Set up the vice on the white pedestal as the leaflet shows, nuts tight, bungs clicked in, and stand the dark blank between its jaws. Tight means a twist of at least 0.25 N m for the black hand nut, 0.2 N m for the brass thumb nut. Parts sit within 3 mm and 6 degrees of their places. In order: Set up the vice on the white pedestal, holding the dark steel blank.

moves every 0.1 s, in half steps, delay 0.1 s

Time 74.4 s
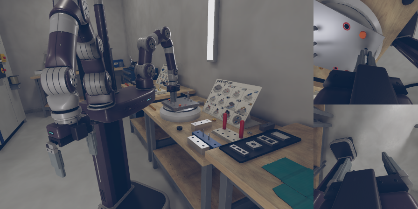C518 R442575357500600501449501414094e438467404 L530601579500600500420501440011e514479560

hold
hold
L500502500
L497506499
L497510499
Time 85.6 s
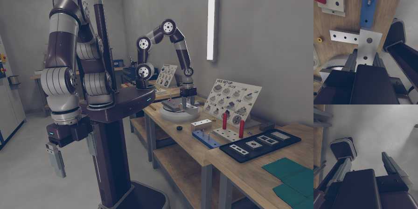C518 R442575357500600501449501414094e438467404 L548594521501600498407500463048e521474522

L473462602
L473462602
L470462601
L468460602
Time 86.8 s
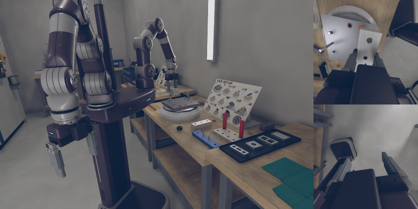C518 R442575357500600501449501414094e438468404 L527580585501600498407501463048e502466551

L486502529
hold
L500492500501500502500
hold
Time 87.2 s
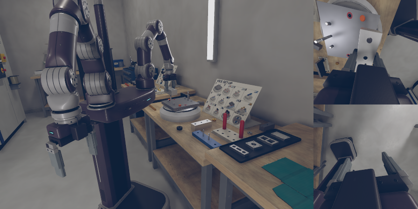C518 R442575357500600501449501414094e438467404 L525581590501600499407501462048e502468556

hold
hold
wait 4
L499496498
L499496498502500499500
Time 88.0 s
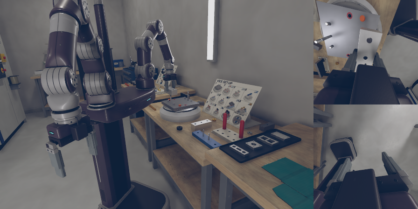C518 R442575357500600501449501414094e438467404 L525581590501600499407500462048e502468556

L499498498504500500500
L499500498
L499504498
L500506500
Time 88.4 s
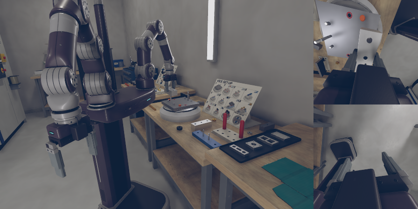C518 R442575357500600501449501414094e438467404 L525582590501600501407501462048e502468556

L500506500
L500506500
L497506499
L497506499
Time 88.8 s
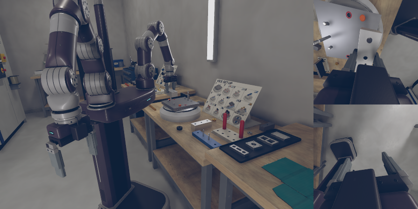C518 R442575357500600501449501414094e438467404 L525585590501600501407501462048e503470557

L499504498
L500504500
L500506500
L499506498
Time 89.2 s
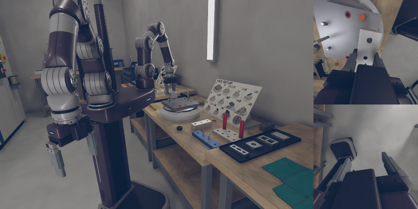C518 R442575357500600501449501414094e438467404 L525587590501600501407501462048e504471558

L499506498
L499506498
L499506498
L499504498
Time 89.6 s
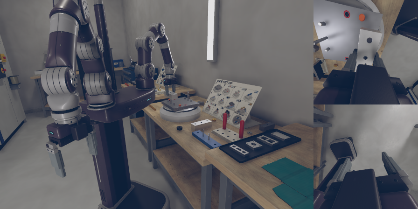C518 R442575357500600501449501414094e438467404 L525589590501600501407501462048e505472560

L499504498
L499506498
L500506500
L500506500
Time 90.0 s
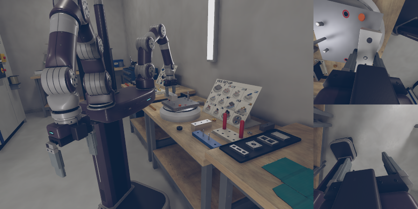C518 R442575357500600501449501414094e438467404 L525592590501600501407501462048e506474561

L499506498
L499506498
L499506498
L499506498
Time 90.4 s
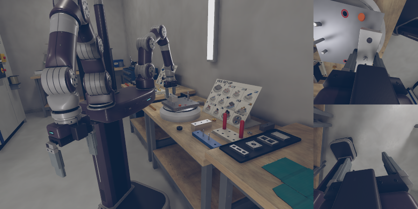C518 R442575357500600501449501414094e438467404 L525594590501600501407501462048e507475562

L499504498
L499504498
L499506498
L499506498
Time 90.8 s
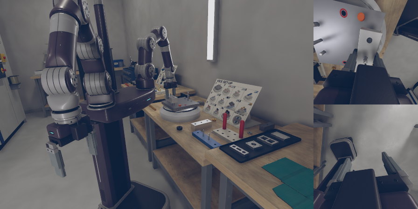C518 R442575357500600501449501414094e438467404 L525597590501600501407501462048e508477564

L499506498
L499506498
L499506498
L499504498
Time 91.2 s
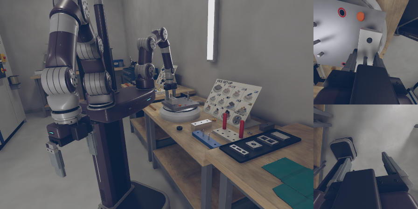C518 R442575357500600501449501414094e438467404 L525599590501600501407501462048e509479565

L499504498
L499506498
L499506498
L499506498
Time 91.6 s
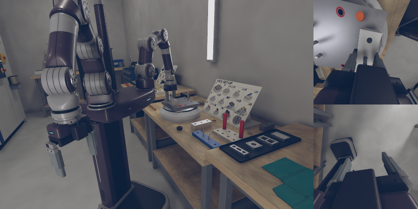C518 R442575357500600501449501414094e438467404 L525602590501600501407501462048e510480566

L500502500
L500498500
hold
hold
L499500498500500500510
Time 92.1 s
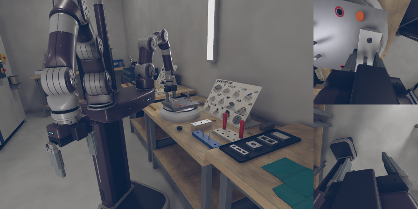C518 R442575357500600501449501414094e438467404 L525603590501600500407501462048e510481567

L499502498500500500509
hold
hold
L500498500
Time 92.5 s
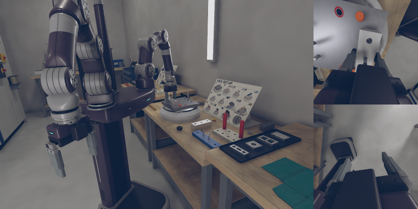C518 R442575357500600501449501414094e438467404 L525603590501600500407501462057e510482567

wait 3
L500476500
L500450500
L501432497
L503428492500504500507
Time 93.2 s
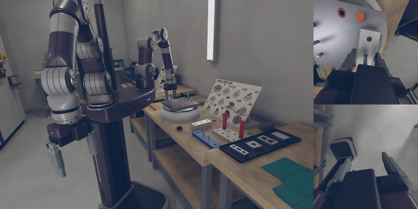C518 R442575357500600501449501414094e438467404 L525598590501600501407501462057e508478565

L518438475500518500500
L534456456498534501500
L545482440498544501500
L551506434498548501500
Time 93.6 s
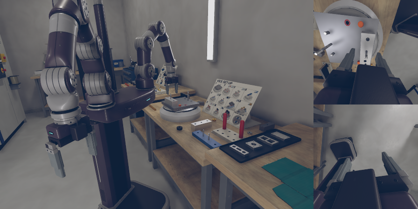C518 R442575357500600501449501414094e438467404 L529585585501600501403501474064e505470555

L554524430500550500500
L553534429500550500500
L553542429497552499500
L553544429497552499500
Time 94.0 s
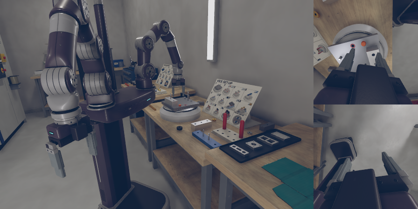C518 R442575357500600501449501414094e438467404 L540589570500600502400500510064e513471549

L553548429497550499500
L553550429499550498500
L553554429499552498500
L553554429497552499500
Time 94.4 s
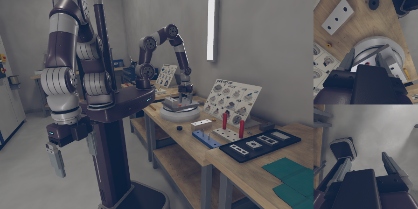C518 R442575357500600501449501414094e438467404 L552599555500600501411499546064e526479544

L553552429497550499500
L552550431497550499500
L552552431499550498500
L549550435498548496500
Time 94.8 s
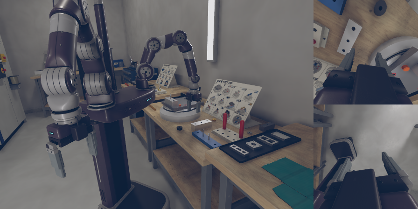C518 R442575357500600501449501414094e438467404 L563611540499600501434499575064e538489535

L541540446497540497500
L530528462497528499500
L513514479499514498500
L503504492499506498500
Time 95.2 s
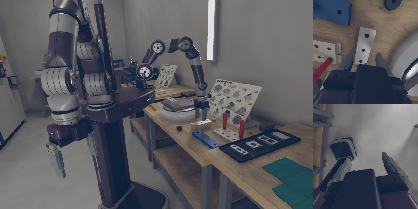C518 R442575357500600501449501414094e438467404 L572620529500600501458499591064e545498527

hold
hold
L499516503497500499500
L499532503
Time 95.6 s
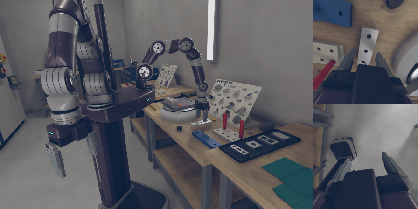C518 R442575357500600501449501414094e438467404 L572620527500600501461499592064e545499527

L501538502497500499500
L500536500
L498524501
L496512502
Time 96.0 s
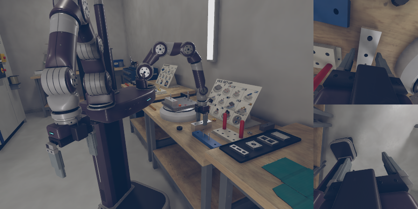C518 R442575357500600501449501414094e438467404 L573628528500600499461501592064e548505527

L498504501
hold
hold
L501498502500500500460
